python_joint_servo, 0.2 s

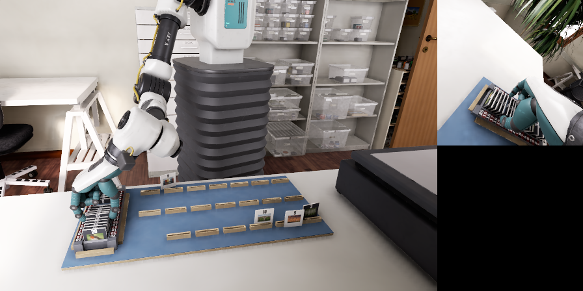R joints 18 24 68 -14 -92 97, 410 -529 59, 0 0 -100, -27 -96 0, 29, tips 15 15 124, 15 76 125, 7 43 69, -10 41 61, -22 39 56. Torso joints 388. Base. Camera 999 -535 460, -82 42 -39, 45 89 2
arm.servo_j([0.317, 0.418, 1.193, -0.245, -1.608, 1.694])
arm.gripper.move(0.029)
arm.move_thumb(0.015, 0.015, 0.124)
arm.move_index(0.015, 0.076, 0.125)
arm.move_middle(0.007, 0.043, 0.069)
arm.move_ring(-0.010, 0.041, 0.061)
arm.move_little(-0.022, 0.039, 0.056)
torso.move(0.388)
base.move(0.000, 0.000, 0.000)

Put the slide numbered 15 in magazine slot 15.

arm.servo_j([0.303, 0.429, 1.272, -0.236, -1.653, 1.651])
arm.gripper.move(0.036)
arm.move_thumb(0.015, 0.011, 0.124)
arm.move_index(0.015, 0.081, 0.125)
arm.move_ring(-0.010, 0.042, 0.062)
arm.move_little(-0.021, 0.039, 0.056)
